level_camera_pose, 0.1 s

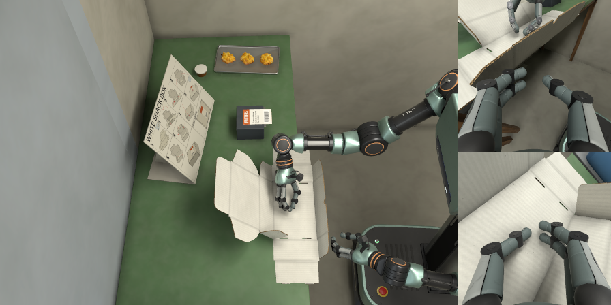R 133 1565 794, 11 69 -71, -74 -42 -53, 12, tips 0 -14 144, 12 15 146, -12 15 147. L 293 1561 659, -59 45 67, 79 13 60, 26, tips 0 22 145, 12 -21 147, -12 -22 147. Base. Camera 2368, -5 83 55, 100 6 0
R533891448511569429426458447012t500500500i500500500m500500500 L573890415441545567579513560026t500500500i500500500m500500500 B500500500

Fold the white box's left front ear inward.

R534895448511570429425459448036t500476506 L572892407440548564577513562026i500501500m500501500
